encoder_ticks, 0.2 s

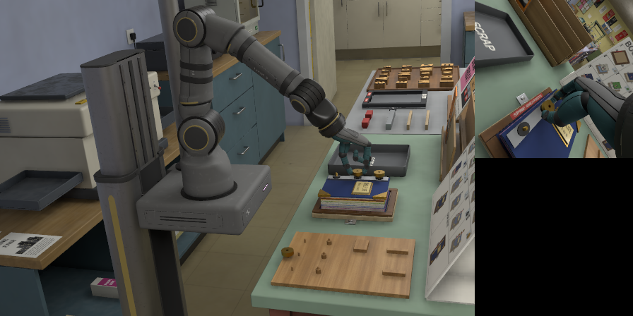R joints -6 -2 -15 130 36 22 -54, 445 -7 74, -1 -1 -100, 97 25 -1, 10, tips 14 25 104, 13 57 106, 5 38 52. Torso joints 504. Base. Camera 635 -1274 588, -34 88 -34, 94 32 -10
1974,2022,1877,3530,2459,2294,1434,10,14,25,104,13,57,106,5,38,52,504,0,0,2048

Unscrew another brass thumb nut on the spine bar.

2006,2107,1829,3438,2630,2532,1001,0,14,34,102,15,41,101,5,38,53,504,0,0,2048
